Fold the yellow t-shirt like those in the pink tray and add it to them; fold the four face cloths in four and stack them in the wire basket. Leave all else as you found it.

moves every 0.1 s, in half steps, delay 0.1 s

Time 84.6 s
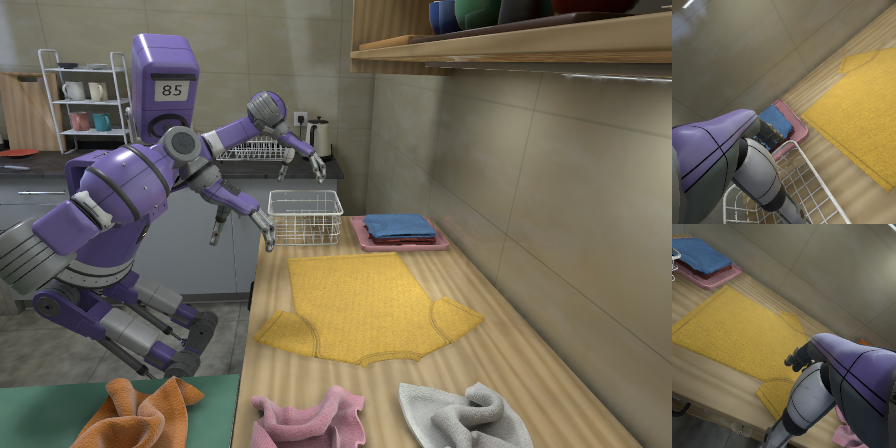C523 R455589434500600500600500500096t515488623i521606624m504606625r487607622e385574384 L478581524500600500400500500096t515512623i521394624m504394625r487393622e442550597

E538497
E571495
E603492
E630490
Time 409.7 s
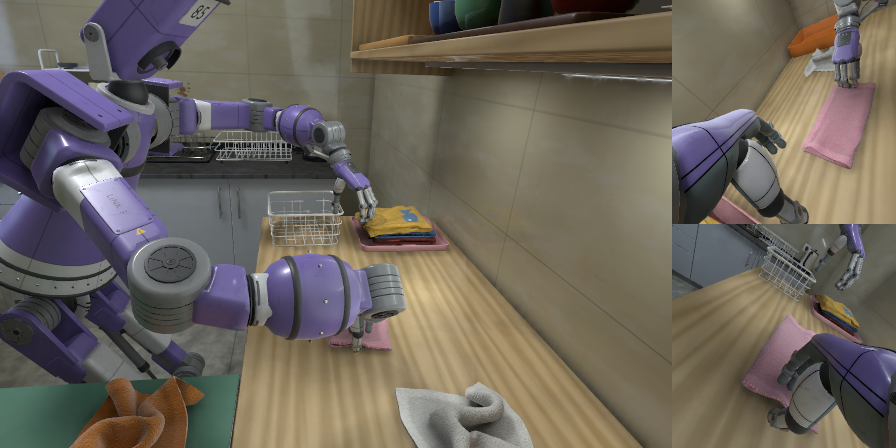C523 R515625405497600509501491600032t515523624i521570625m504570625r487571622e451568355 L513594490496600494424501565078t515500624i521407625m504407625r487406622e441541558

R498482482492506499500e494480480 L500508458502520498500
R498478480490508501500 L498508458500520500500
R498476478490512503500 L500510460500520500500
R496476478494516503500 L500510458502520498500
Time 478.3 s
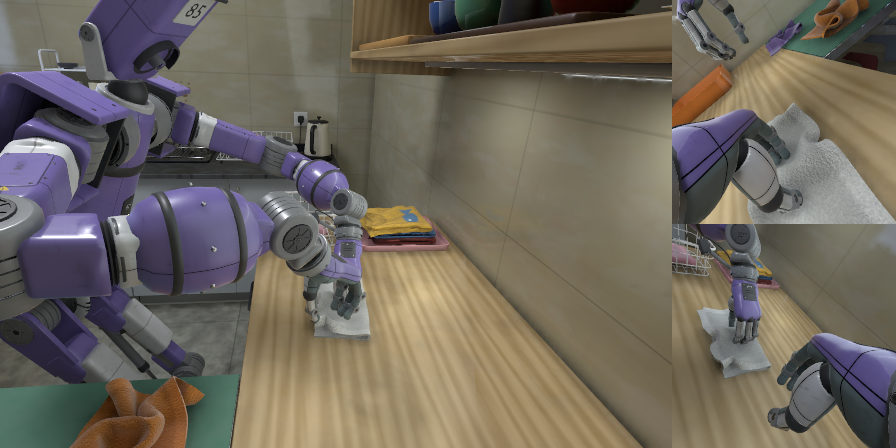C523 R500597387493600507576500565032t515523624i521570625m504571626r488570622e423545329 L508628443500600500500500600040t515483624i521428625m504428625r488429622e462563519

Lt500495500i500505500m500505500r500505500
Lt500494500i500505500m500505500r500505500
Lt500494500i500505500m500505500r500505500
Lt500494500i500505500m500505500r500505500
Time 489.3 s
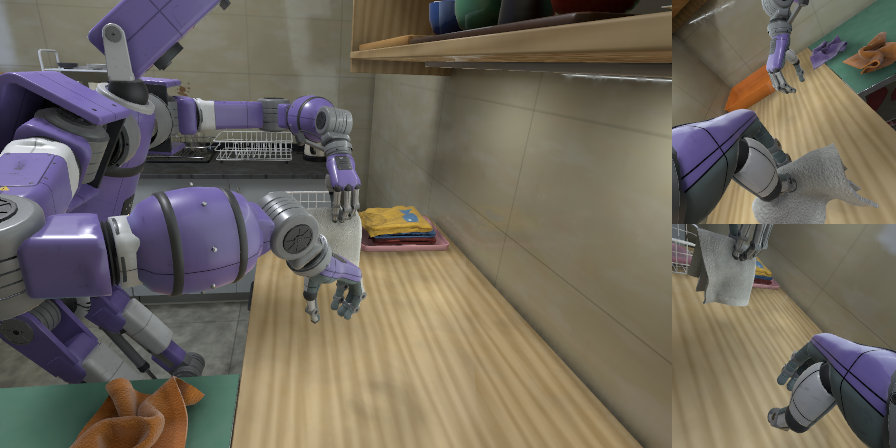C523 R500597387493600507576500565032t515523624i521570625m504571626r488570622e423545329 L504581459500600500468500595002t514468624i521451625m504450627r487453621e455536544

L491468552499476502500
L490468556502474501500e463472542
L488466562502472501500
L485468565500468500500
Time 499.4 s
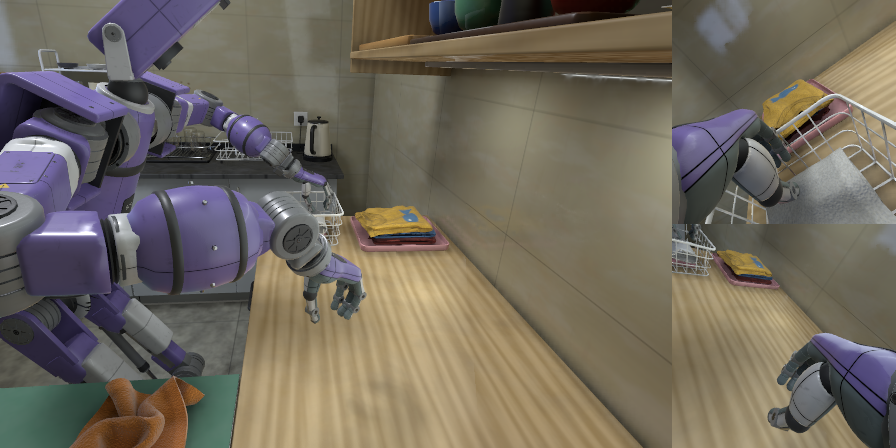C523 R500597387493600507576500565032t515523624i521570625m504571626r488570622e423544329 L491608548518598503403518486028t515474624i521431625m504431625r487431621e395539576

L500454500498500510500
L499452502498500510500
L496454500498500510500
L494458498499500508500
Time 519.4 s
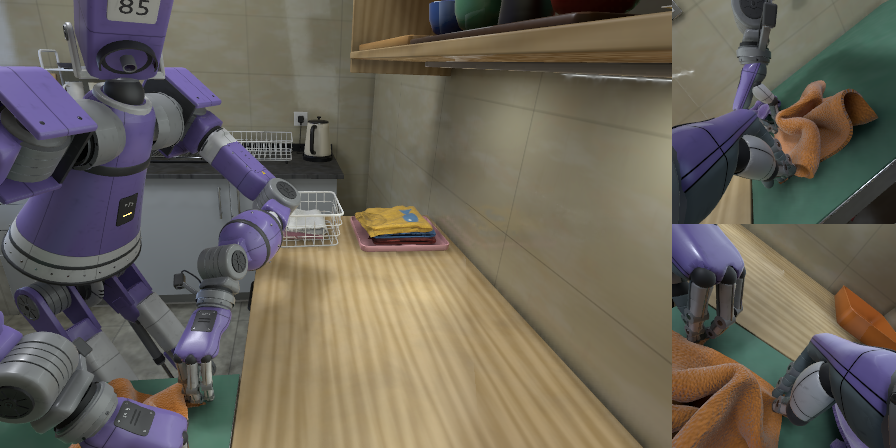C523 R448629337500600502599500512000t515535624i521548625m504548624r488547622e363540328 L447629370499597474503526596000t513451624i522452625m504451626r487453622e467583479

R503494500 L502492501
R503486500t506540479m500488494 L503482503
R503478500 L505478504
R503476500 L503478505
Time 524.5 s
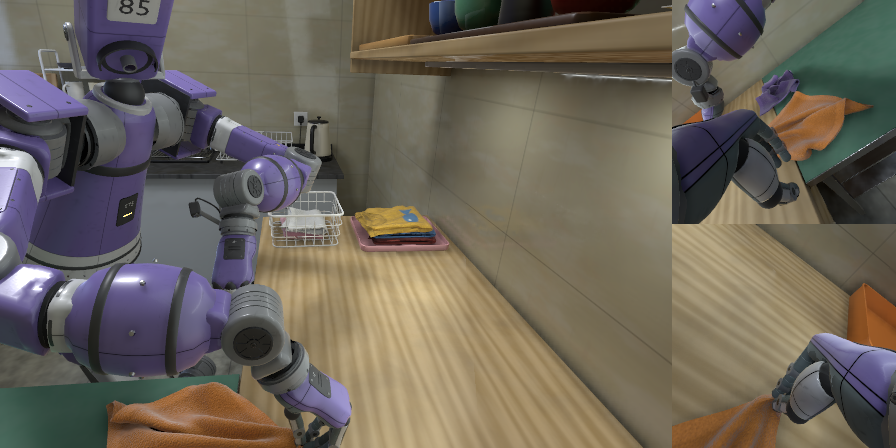C523 R496622346480598500598520510000t515537624i521548625m504546624r488547622e409557335 L458605393500600500488500599029t515475624i521432625m504431626r487431621e479564488

B500499515
R500500500 B501497532
B501495548
B502494560
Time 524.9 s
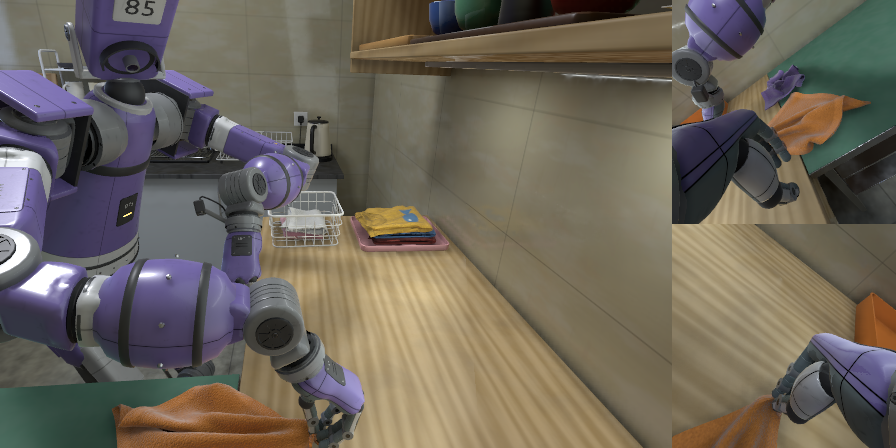C523 R504622355480598498596520518000t515537624i521548625m504546624r488547622e418557337 L463605398500600500480500598029t515475624i521432625m504431626r487431621e476564495

B502494567
B502494567
B501494561
Rt506539479 B501495551
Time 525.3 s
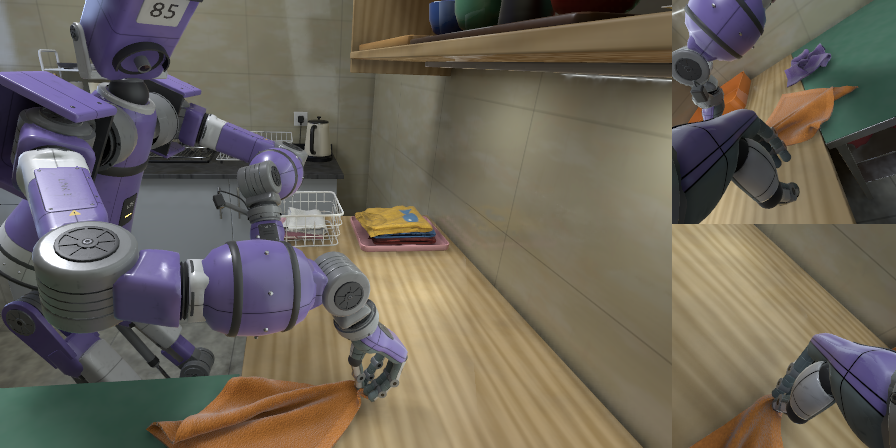C523 R521622379481598495591520536000t515537623i521548625m504546624r488547622e440557344 L472605413500600500462500592029t515475624i521432625m504431626r487431621e467564511

B500497536
B500498518
hold
hold
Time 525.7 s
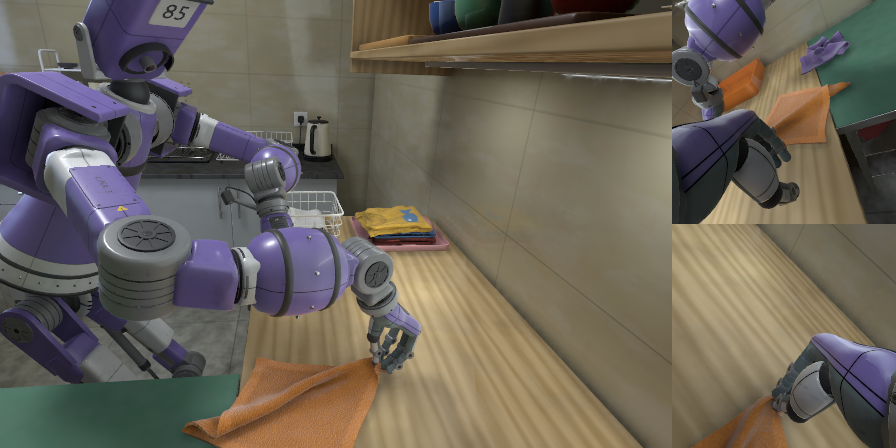C523 R526622388481598493588520542000t515538624i521548625m504547625r488547622e448557348 L474605419500600500455500589029t515475624i521432625m504431626r487431621e463564516

hold
hold
R497500507500498500500 L500498507
R496500512 L499494514
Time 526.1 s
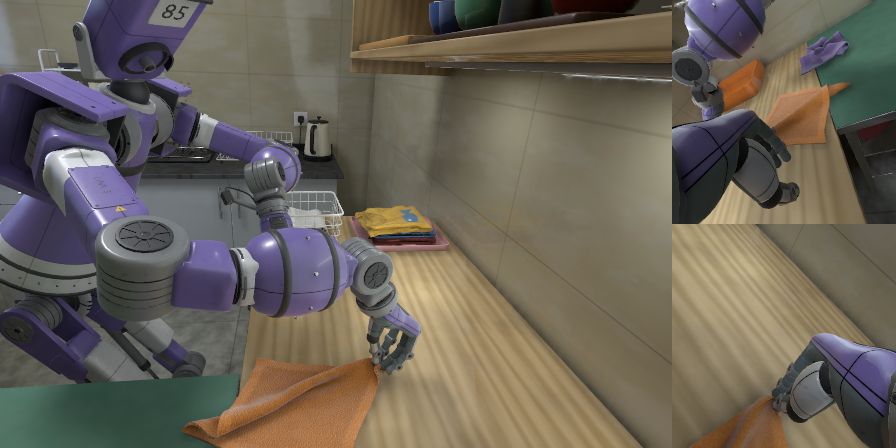C523 R525622388481598493589520542000t515538624i521548625m504547625r488547622e447557348 L474605418500600500455500590029t515475624i521432625m504431626r487431621e463564515

R495500519500496500500 L502492522500498500500
R494500525502494499500 L502490529
R491500531502494499500 L502488534500498500500
R490500534502492499500 L502486538500496500500
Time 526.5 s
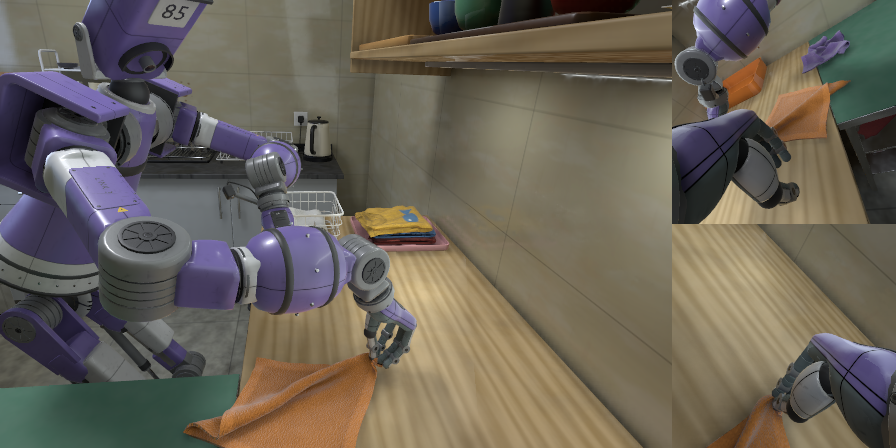C523 R524623392482598493587519545000t515538624i521548625m504547625r488547622e448558348 L475603424500600500454500589029t515475624i521432625m504431626r487431621e462563520

R489500540500492500500 L504484545500496500500
R490500544499492498500 L505482551500496500500
R490500548501490497500 L507482557500496500500
R489502551502488499500 L508482559501496502500
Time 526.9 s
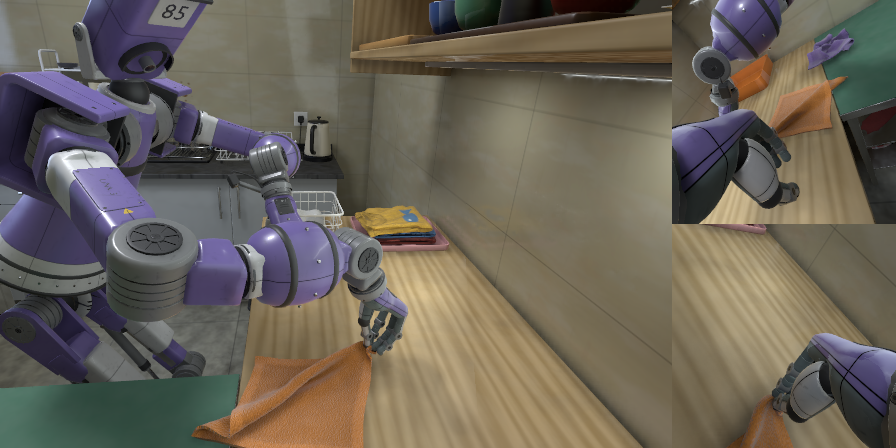C523 R522622401484598492585518550000t515538624i521548625m504547625r488547622e449559350 L476599434500600499452501588029t515475624i521432625m504431626r487431621e459561528

R489500554502488499500 L511482559501496502500
R490500553502488499500 L511482559500496500500e477476554
R493502554502488499500 L510484562500496500500
R493502554502488499500e517502520 L510484562500494500500
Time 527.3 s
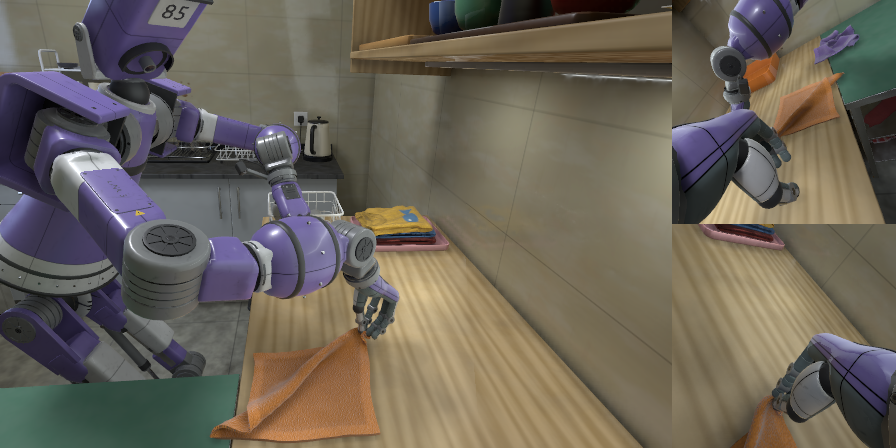C523 R520623413485599492579516558000t515538624i521548625m504547625r488547622e452561354 L478595448500600499449500586029t515475624i521432625m504431626r487431621e453556543

R495500553502490499500e518500522 L513484560
R498500553501490497500 L513486560503496501500
R499502555502488499500 L514488562503492501500
R499502555502486499500m501488493 L513490563500486500500
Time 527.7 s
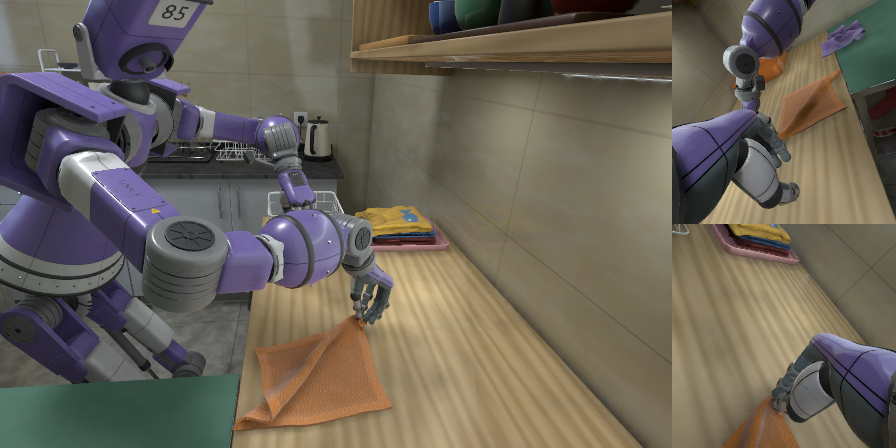C523 R519623423487599492575515564000t515538624i521548625m504547625r488547622e455561358 L480592459500600500446500584029t515475624i521432625m504431626r487431621e448554550

R499500552500488500500 L513490560500486500500
R500500554500488500500 L516490561500486500500
R500502554500488500500 L521490560500484500500
R500502554500488500500 L521490560500484500500
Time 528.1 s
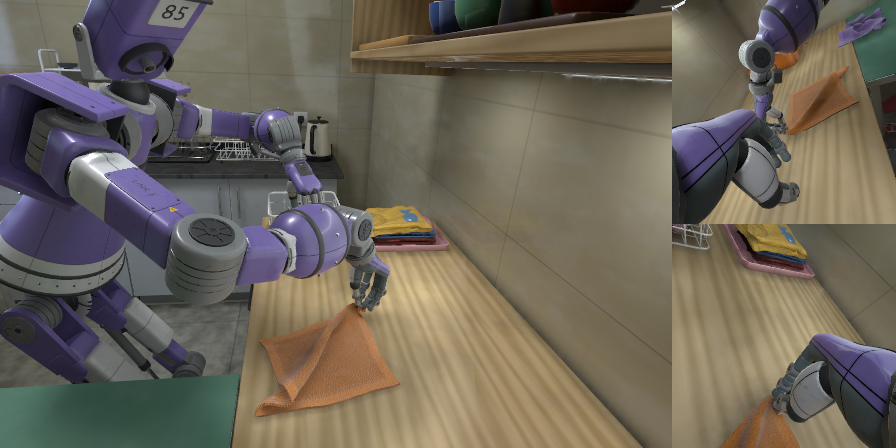C523 R519623435488599491569515571000t515538624i521549625m504547625r488547622e459563365 L483590472500600500437500578029t515475624i521432625m504431626r487431621e440551559

R500502554500488500500i496475486 L522490559500484500500
R500502554500488500500 L522492559501486502500
R502502553501490497500e516498537 L524492558501486502500e470482521
R504502552502494496500 L526492557500484500500e472482520
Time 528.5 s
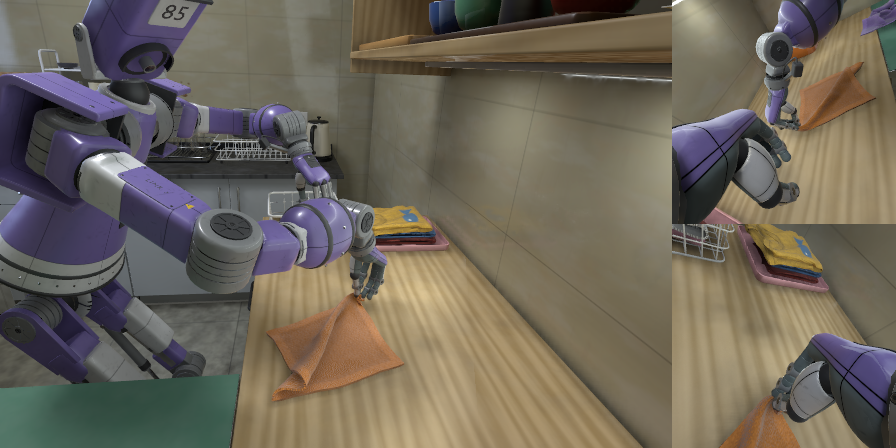C523 R519624448489599490562515577000t515538624i522548625m504547625r488547622e464564376 L489588487499600500428500569029t515475624i521432625m504431626r487431621e431548566

R507502550503498498500 L525492555502486499500
R509506546503500498500 L523494552500488500500
R513504541503500498500 L522494547500488500500
R512506535 L520498540500488500500
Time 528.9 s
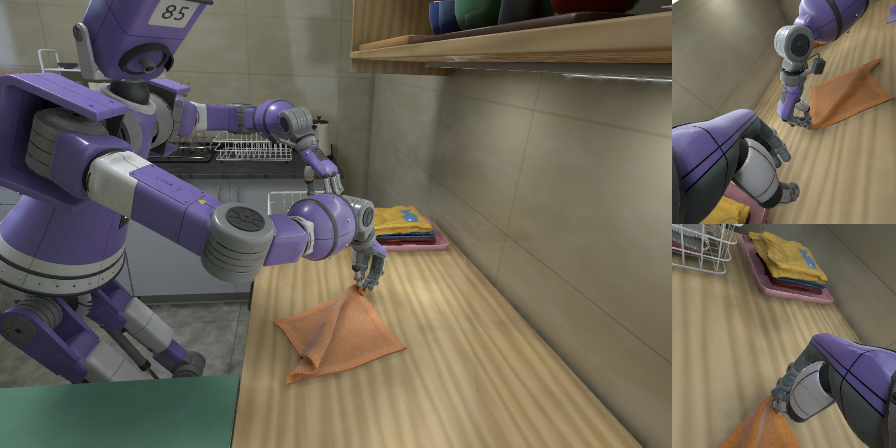C523 R521624457491599491562512578000t515538624i522548625m504547625r488547622e466565382 L493587497500600500422500563029t515475624i521432625m504431626r487431621e427546568

R511504529503500498500 L518498533500490500500
R510502524 L515498528502492499500
R509502518 L512498523502494499500
R507502515 L508500516500496500500
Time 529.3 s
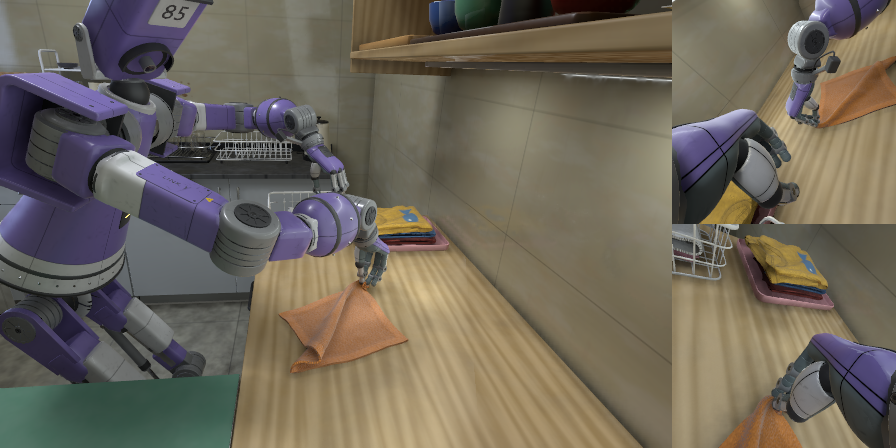C523 R523625463492599493562511578000t515538624i522548625m504547625r488547622e467566388 L497586503500600500418500557029t515475624i521432625m504431626r487431621e424545570

L504500510
L502500503
R502500499
hold
hold
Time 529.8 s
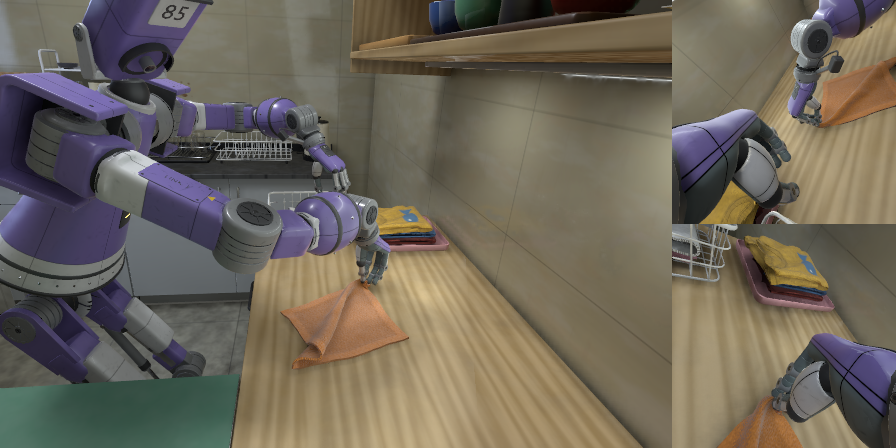C523 R524625464492599493562511578000t515538624i522548625m504547625r488547622e468566390 L498586505500600500417500556029t515475624i521432625m504431626r487431621e424545570

E502500
E519498
E546495
E573491
E584489
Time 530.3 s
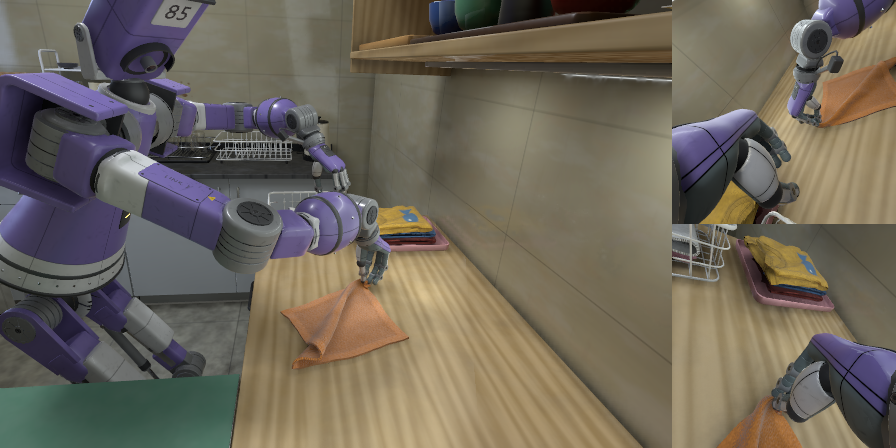C523 R524625464492599493562511578000t515538624i522548625m504547625r488547622e468566391 L498586505500600500417500556029t515475624i521432625m504431626r487431621e424545570

E573491
hold
hold
hold
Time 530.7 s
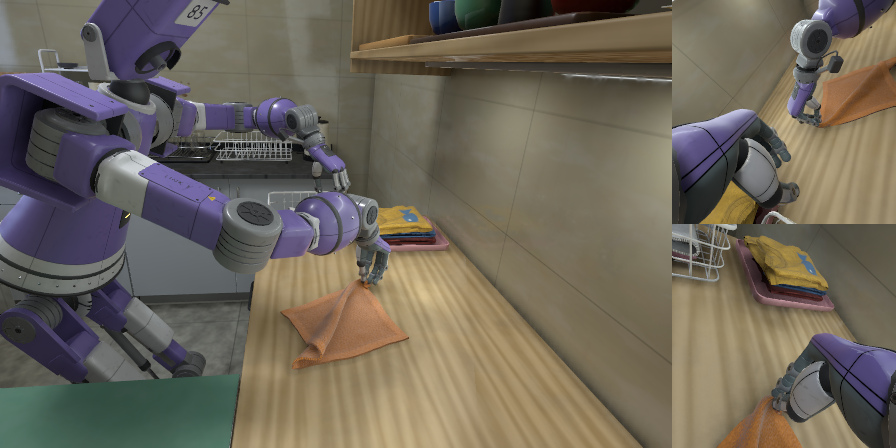C523 R524625464492599493562511578000t515538624i522548625m504547625r488547622e468566391 L498586505500600500417500556029t515475624i521432625m504431626r487431621e424545570

hold
hold
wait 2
R500504500t505536481i496477488m501489494r500501500 Lr500499500
R500508500t503521490i498492496m500500497r499508501
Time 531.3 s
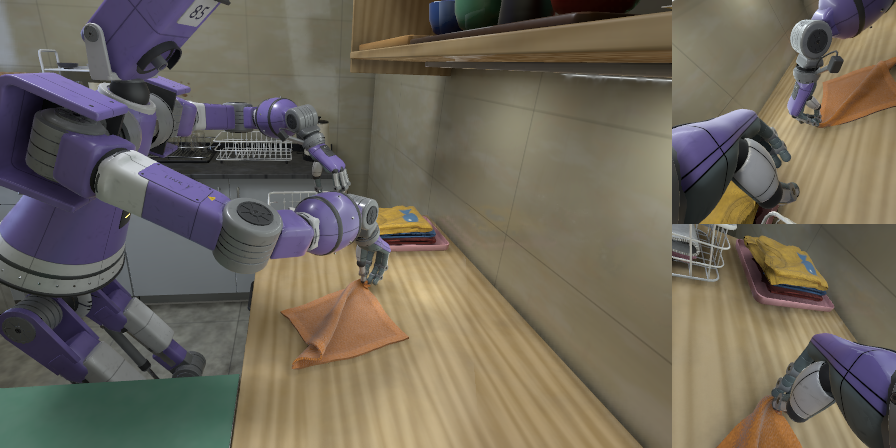C523 R524625464492599493562511578000t515538624i522548625m504547625r488547622e468566391 L498586505500600500417500556029t515475624i521432625m504431626r487431621e424545570

Rt500499499i499510500m500516501r500513500
Rt500487501i500519500m500520501r500516500
Rt501483502i499517499m500519501r501510499
Ri500513500m500510500r500510500
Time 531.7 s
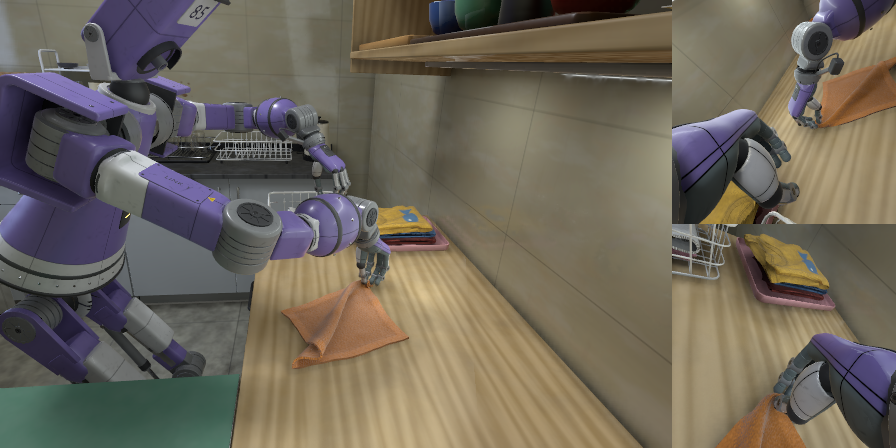C523 R524626464492599493562511578008t515536623i521558625m504560625r487560622e467566391 L498586505500600500417500556029t515475624i521432625m504431626r487430621e424545570

Rt500495500i500504500m500503500r500506500
R500498500
R500488500502502498500t500501500
R502476498504504497500
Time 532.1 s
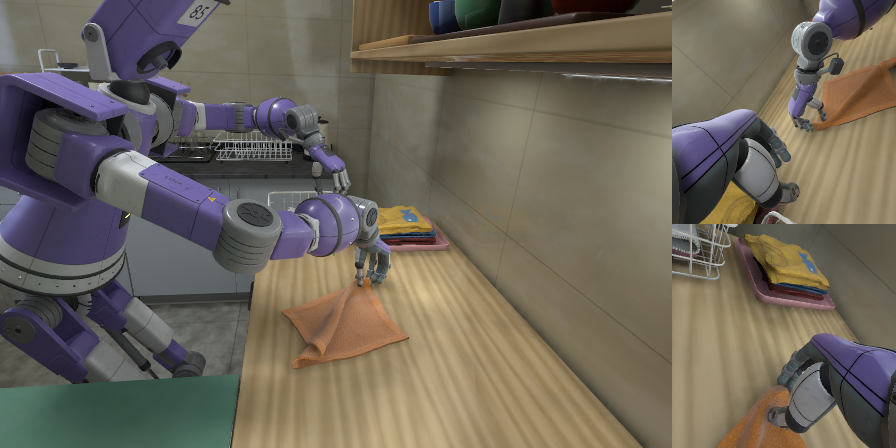C523 R524626464492599493562511578030t515524624i521569625m504569625r487569622e467566391 L498586505500600500417500556029t515475624i521432625m504431626r487430621e424545570

R503462493505504495500
R502454490505508495500
R505456479506516497500e501478467 L505504493500496500500
R509462468506522499500 L512510486500490500500
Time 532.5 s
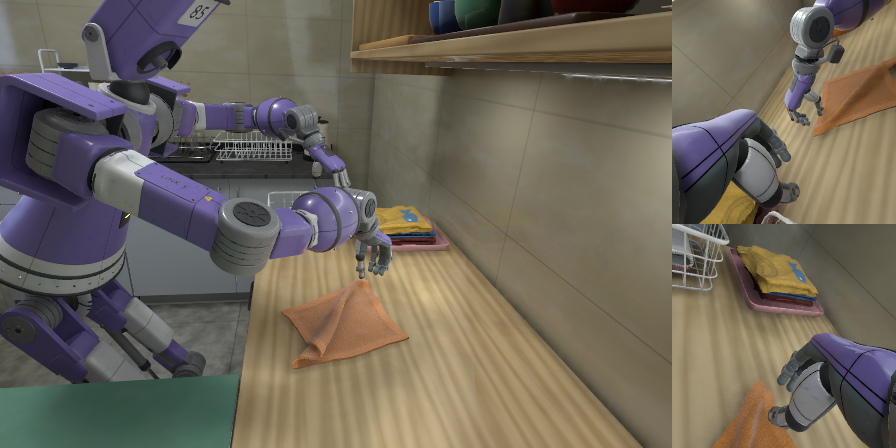C523 R525619463495600497565506576029t515525624i521569625m504569625r487569622e467564386 L498586505500600500417500556029t515475624i521432625m504431626r487430621e424545570

R511468452504526499500 L521516477498484500500
R509474440504526499500 L526520472498478500500
R508478430504524499500 L529524465498474500500
R507482424502522500500 L532526461496472501500
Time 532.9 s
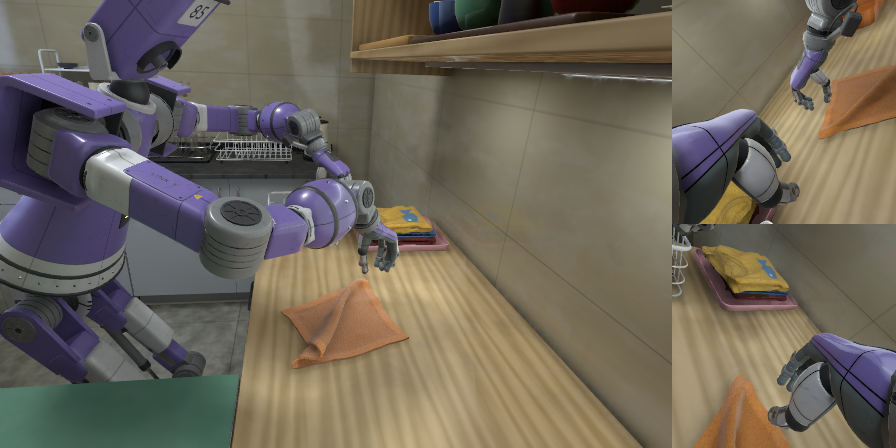C523 R527612454496600501578503563029t515525624i521569625m504569625r487569622e466561377 L502589501500600499412500547029t515475624i521432625m504431626r487430621e429547567

R506488422502520502500 L534526460496470501500
R508490422504518501500 L534528460498470500500
R508492422502518500500 L534528460498470500500e546518459
R506494422502516500500 L534526460496472501500
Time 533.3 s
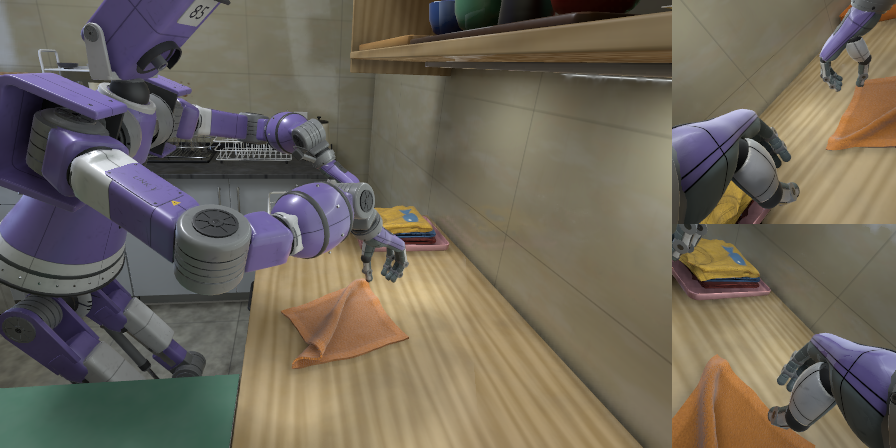C523 R528609437496600505587501550029t515525624i521569625m504569625r487569622e460560365 L509595492499600496404500526029t515475624i521432625m504431626r487430621e438552560

R504496422502514500500e473486454 L535526462496472499500
R507498424502514500500 L532528461498472500500
R506498432502512500500 L533524463498472500500
R503500443502510500500 L529522467498476500500
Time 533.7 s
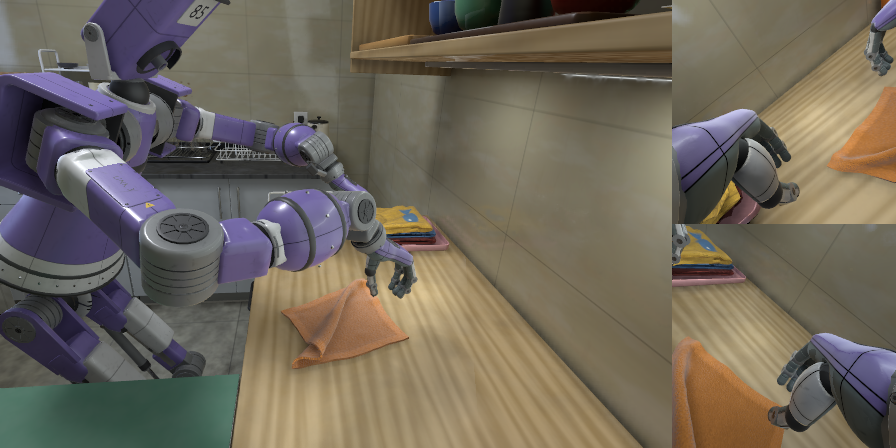C523 R530607421497600506592500540029t515525624i521569625m504569625r487569622e455558356 L516601484500600494400500506029t515475624i521432625m504431626r487430621e447557550

R503500455500506500500 L522520474498480498500
R503498469500504500500 L513512482498486498500
R502500486 L507506491
R499500494500502500500 L504502497500498500500
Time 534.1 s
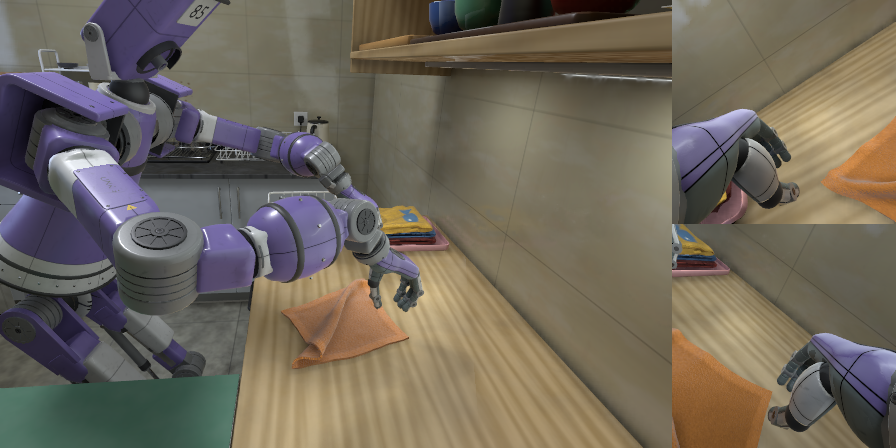C523 R530607411497600508594500535029t515525624i521569625m504569625r487569622e451557351 L521605478501600492400500491029t515475624i521432625m504431626r487430621e452560542

hold
hold
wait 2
R502502502t500502500m500499500r500499500 L500500500500504500500t500499500m500501500r500501500
R505504503t500507498i500497499m500498499 L500500498500510500500t501492499i500503500m500503499
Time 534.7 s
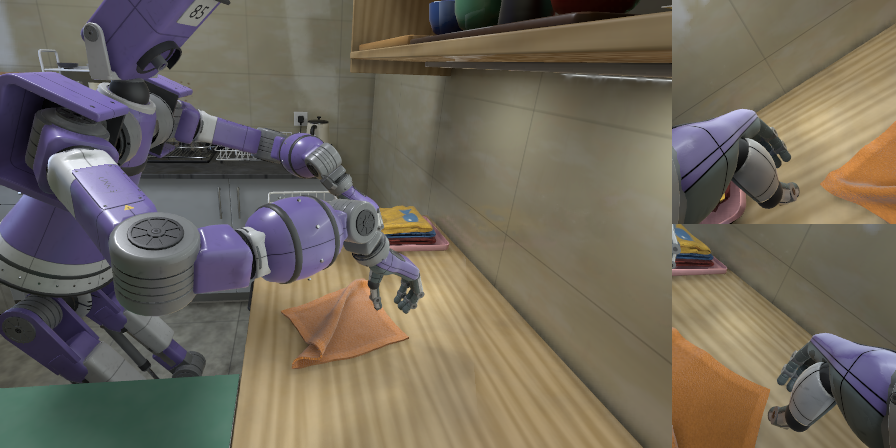C523 R530607410498600508594500534029t515525624i521569625m504569625r487569622e450557350 L521605478501600492401500490029t515475624i521432625m504431626r487430621e453560541

R505504505t500502500i500500501m500499500 L500500498500514500500t500498500i500501500m500501500
R505504505498498500500t500498500i500499500 L501500496502514500500t500501500
R505506505 L501500494502518498500
R507508507i500499500 L501502492502522498500
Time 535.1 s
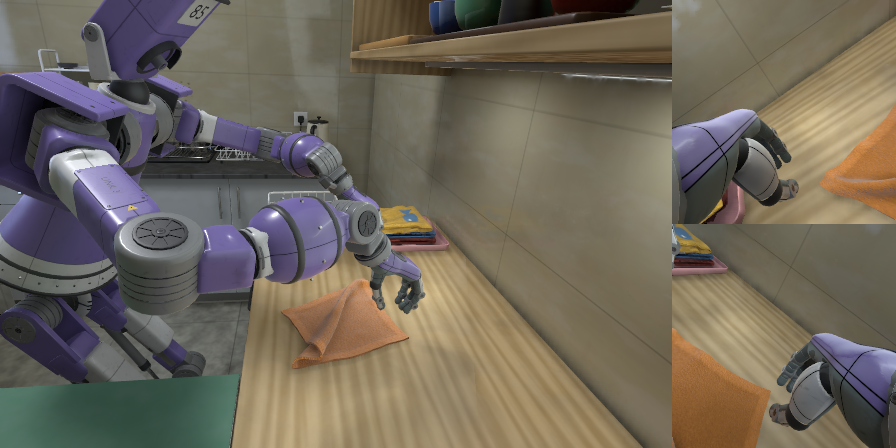C523 R531608411497600507594500535026t515527624i521568625m504568625r487568622e452558352 L522605477500600493400500500025t515473624i521433625m504433625r487431621e452560542

R507510507 L499504494502526500500
R509512509498498498500 L501504494502528500500e497490509
R509512509 L501504492500530500500
R509512509 L503506491500532500500
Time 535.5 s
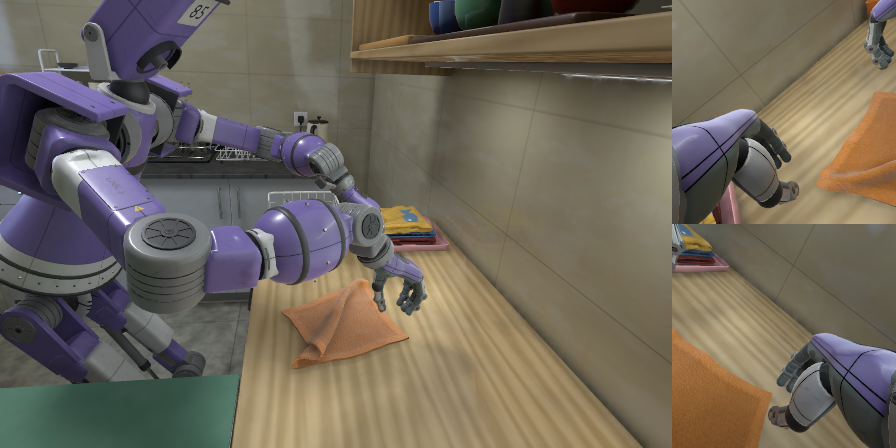C523 R533610412498600506593500536027t515525624i521568625m504568625r487568622e453559354 L522606476500600494401501517026t515474624i521433625m504433625r487431621e452559544

R509514507498498500500 L503508491502534500500
R507514509498498498500 L501508492502534498500
R507514509498498498500 L500508490502534498500
R507516507 L501510492502532500500
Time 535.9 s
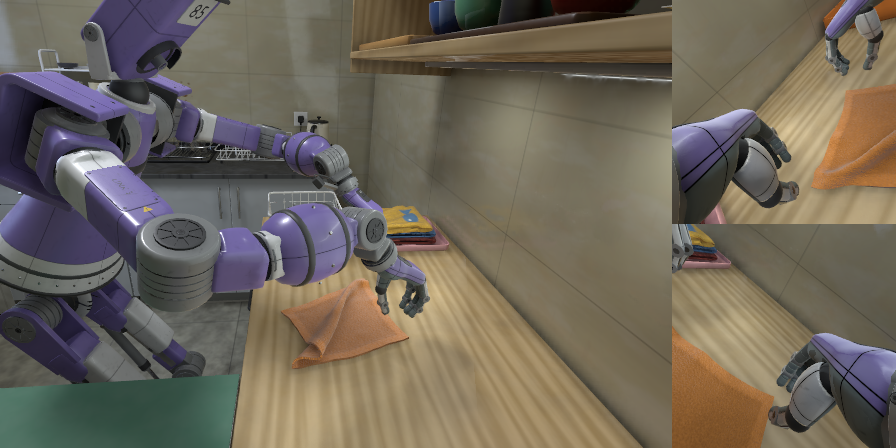C523 R535613414498600505593500537027t515525624i521567625m504568625r487568622e454560356 L522607474499600495408501540026t515474624i521433625m504433625r487431621e452558544

R507516505498498498500 L502510490502532500500
R505518505 L502512490502532498500
R505518503498498498500 L502512490502532498500
R503518504 L501514492502532500500
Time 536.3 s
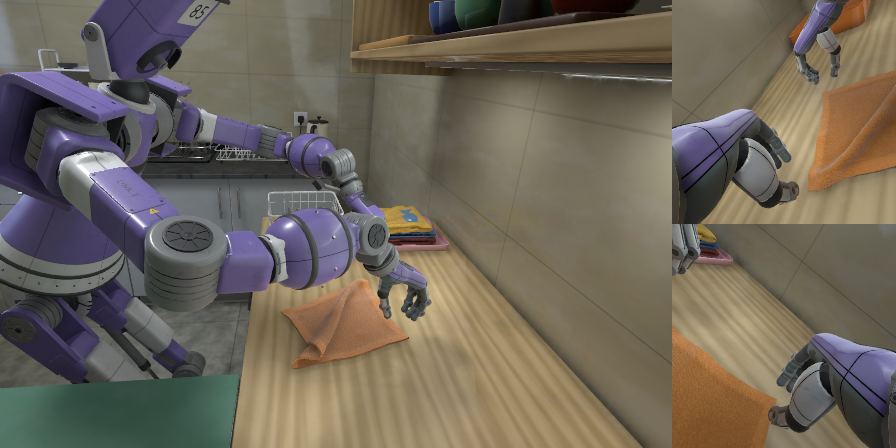C523 R536616415499600503593500538027t515525624i521567625m504568625r487568622e455561358 L522609472499600497421501561026t515474624i521433625m504433625r487431621e453558543

R502516502498498500500 L502514490502534500500e510498486
R500518502 L502516490502534500500e510500484
R500518500 L502516490502534498500e511504482
R500518500 L500518490502532498500
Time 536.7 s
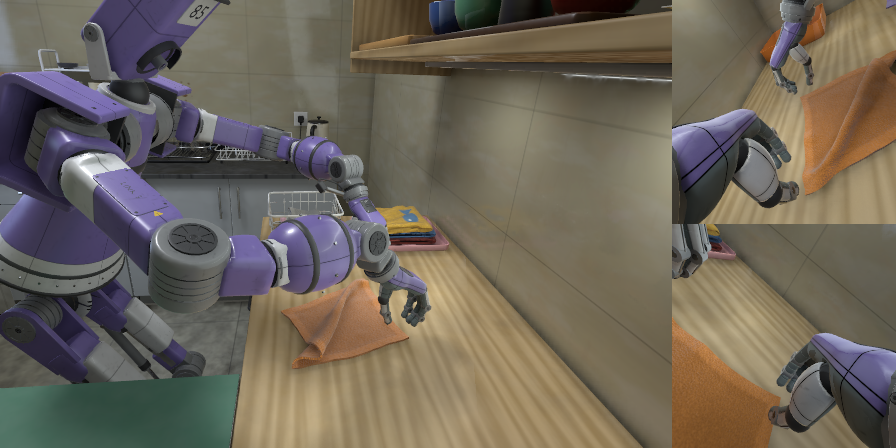C523 R537620416499600502592500539027t515525624i521567625m504568625r487568622e456563360 L523612470499600499438501578026t515474624i521433625m504433625r487431621e455558540

R500518500 L503518491502532500500
R500518500 L502520490502534500500
R500518500 L504528489500532500500
R500516500e500500502 L502536490500528500500
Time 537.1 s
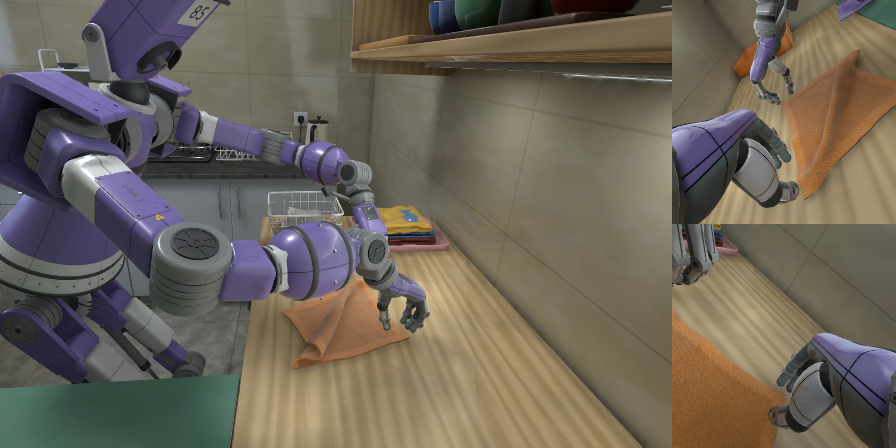C523 R537625416499600502592500539027t515525624i521567625m504568625r487568622e456565361 L523617467500600500461500592026t515474624i521433625m504433625r487431621e458562533

R500516500 L503540491500526500500
R500512500 L503536493500520498500
R500512500 L499532496500512500500
R500510500 L500528500502504500500
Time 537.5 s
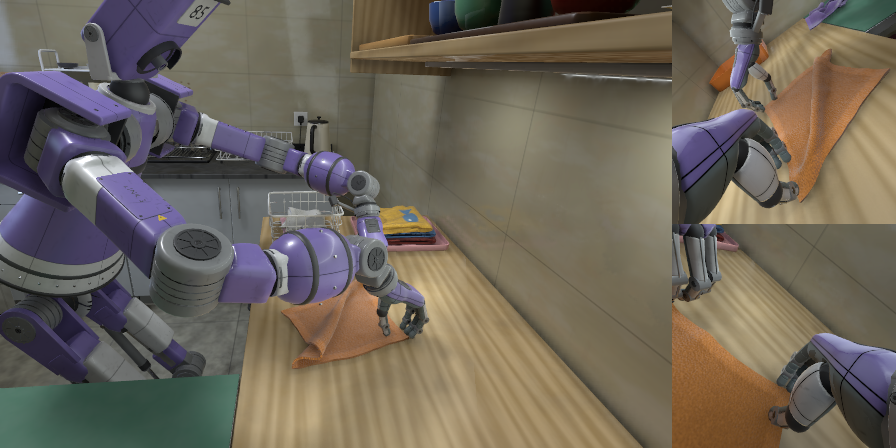C523 R537628416499600502592500539027t515525624i521567625m504568625r487568622e456566361 L524625466500600499477500597026t515474624i521433625m504433625r487431621e459565526

R500508500 L500522500
R500506500 L500518500
Ri500501500 L500510500
Rt500501501
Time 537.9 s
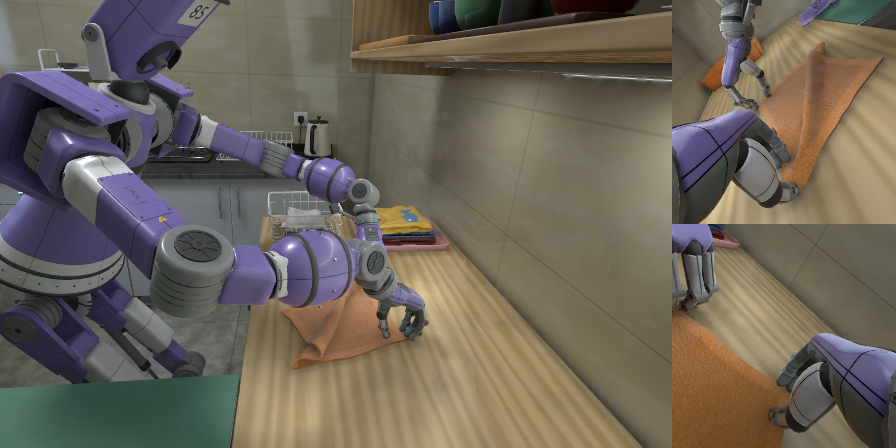C523 R537629416499600502592500539027t515525624i521567625m504567625r487568622e456566362 L524629466500600500478500598026t515474624i521433625m504433625r487431621e459567525

Li500499501
Rm500501500 Lt500501501m500499500
Rt500504500i500498500m500497500r500497500 Lt500499501i500501501m500503500r500502500
Rt500507499i500496500m500495500r500494500 Lt500496500i500505500m500505500r500504500
Ri500495500 Lt500494500i500506500r500504500
Rt500506500i500495500m500495500r500494500 Lt500494500i500507500m500505500r500504500
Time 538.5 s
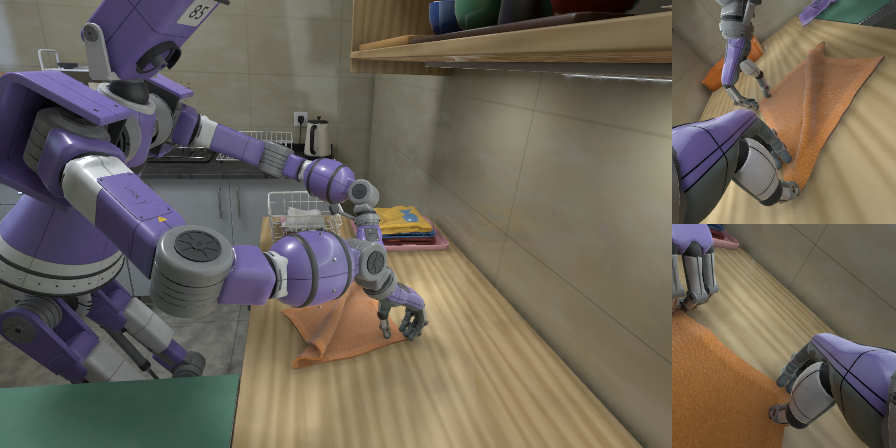C523 R537629416499600502592500539022t515528625i521566625m504565625r487565622e456566362 L524629466500600500478500598023t515473625i521434626m504435625r487433621e459567525

Rt500504500i500495500m500495500r500494500 Lt500495500i500506500m500505500r500504500
Rt500504500i500495500m500495500r500494500 Lt500495500i500507500m500505500r500504500
Rt500505500i500495500m500495500r500494500 Lt500495500i500507499m500505500r500505500
Rt500505500i500495500m500495500r500494500 Lt500495500i500508499m500505500r500505500
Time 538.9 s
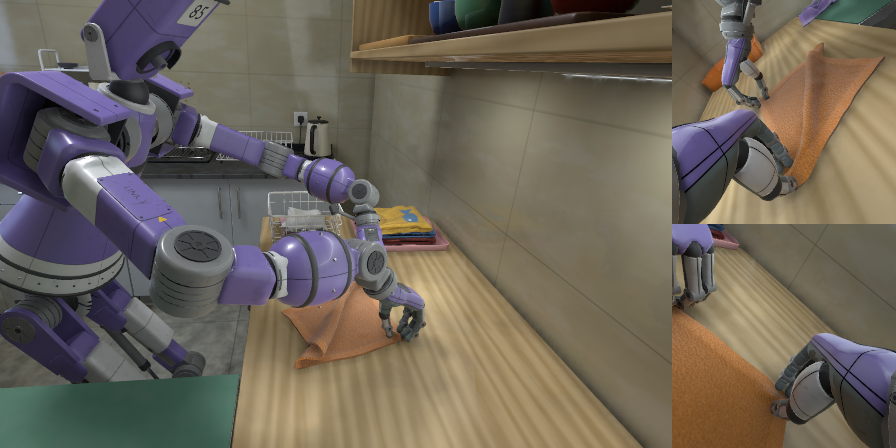C523 R537629416499600502592500539011t515533625i521560626m504559625r487558622e456566362 L524629465500600500478500598010t515466625i521441626m504441625r487438621e459567525

Rt500506500i500494500m500495500r500494500 Lt500494500i500508499m500505500r500505500
Rt500506500i500494500m500495500r500494500 Lt500494500i500507499m500505500r500505500
Rt500507499i500493499m500495500r500495499 Lt500492500i500503499m500506500r500505500
Rt500505499i500492498m500494499 Lt500496498m500507499r500505500
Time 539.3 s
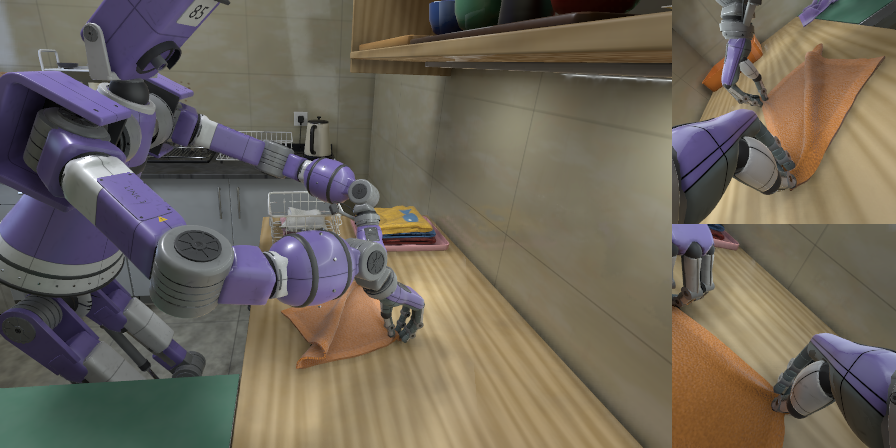C523 R537629416499600502592500539002t515537626i521555627m504554626r487550622e456566362 L524629465500600500478500598003t515464626i521446627m504447626r487445621e459567525

Ri500496498m500495499 Lt501486495i499511496m501505497r500507500
Rt501521493i499488496m501494497r500499500 Lt503470487i498520492m501509495
Rt504536483i497479491m501491494 Lt506455477i497527487m501512493
Rt506546474i496473486m501487492 Lt507452473i497529485m501513492
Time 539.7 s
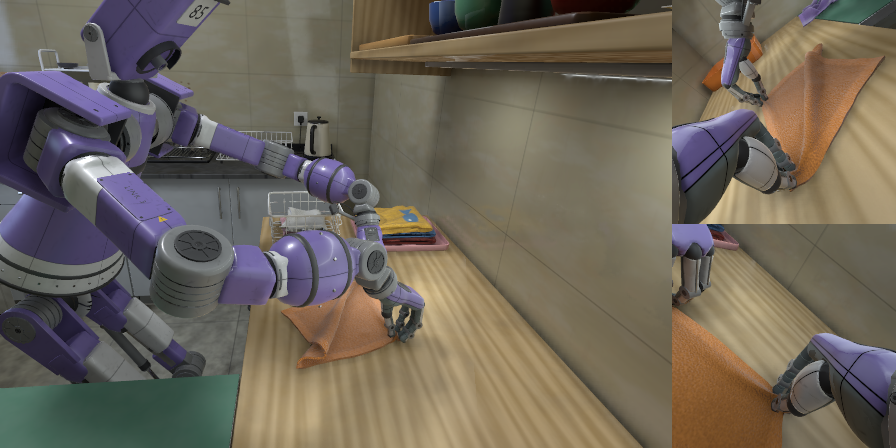C523 R537628416499600502592500539000t515537626i522554626m504551626r487547621e456566362 L524629465500600500478500598000t515464626i521448626m504450626r487452622e459567525

Ri496473486
hold
hold
hold
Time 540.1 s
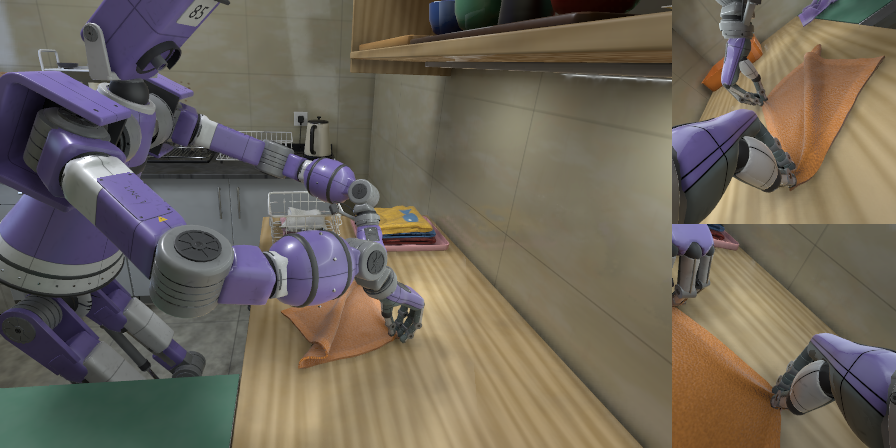C523 R537629416499600502592500539000t518540625i522552626m508552626r487547621e456566362 L524629466500600500478500598000t515462626i522447626m507449626r487453622e459567525

Lt506454474
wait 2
R498496498 L500496502
R498486498 L500486502
R498480498 L500478500
R496476499 L500476500
R496476499 L500476502
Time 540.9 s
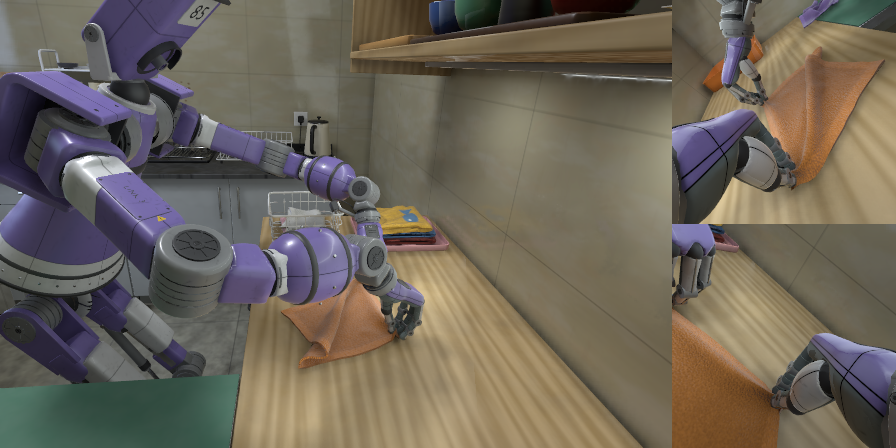C523 R536626416499600502592500539000t518540625i522552626m508552626r487547621e455565361 L524626466500600500478500598000t515462626i522447627m507449626r487453622e459566526

R498478500 L500478502
R500486500 L500486500
hold
hold
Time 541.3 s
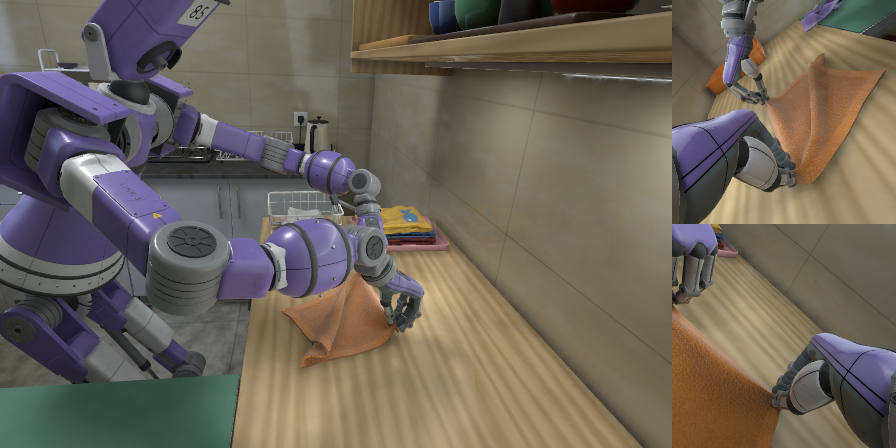C523 R536622416499600502592500539000t518540625i522552626m508552626r487547621e455563359 L524622466500600500478500598000t515462626i522447627m507449626r487453622e459564527

hold
hold
R496492501500500498500 L498492502500500498500
R492482501502502498500 L496480503497498494500e495488521
R490470500501504496500 L494468503497496490500
